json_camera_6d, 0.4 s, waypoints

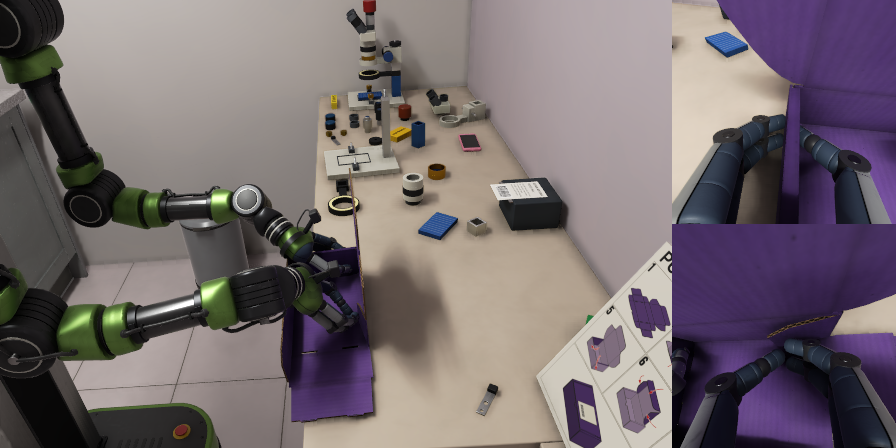R 22 169 1002, 68 48 55, 15 65 -75, 0, tips 0 -8 142, 12 9 145, -12 9 145. L 19 85 1153, 86 39 33, 7 55 -83, 4, tips 0 16 144, 12 -5 145, -12 -5 145. Base. Camera 1482, -8 -84 -53
{"right": {"position": [0.022, 0.169, 1.002], "rotation": [0.715, -0.592, -0.371, 0.147, 0.646, -0.749], "gripper": 0.000, "thumb": [0.000, -0.008, 0.142], "index": [0.012, 0.009, 0.145], "middle": [-0.012, 0.009, 0.145]}, "left": {"position": [0.019, 0.085, 1.153], "rotation": [0.501, -0.742, -0.446, 0.069, 0.548, -0.834], "gripper": 0.004, "thumb": [0.000, 0.016, 0.144], "index": [0.012, -0.005, 0.145], "middle": [-0.012, -0.005, 0.145]}, "base": [0.000, 0.000, 0.000]}

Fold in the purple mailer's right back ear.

{"right": {"position": [0.003, 0.145, 0.968], "rotation": [0.767, -0.546, -0.337, 0.141, 0.656, -0.741], "gripper": 0.014, "thumb": [0.000, -0.015, 0.145], "index": [0.012, 0.017, 0.148], "middle": [-0.012, 0.014, 0.147]}, "left": {"position": [0.019, 0.093, 1.157], "rotation": [0.464, -0.754, -0.464, 0.066, 0.552, -0.831], "gripper": 0.000, "thumb": [0.000, -0.003, 0.135], "index": [0.012, 0.008, 0.138], "middle": [-0.012, 0.008, 0.138]}, "base": [0.000, 0.000, 0.000]}
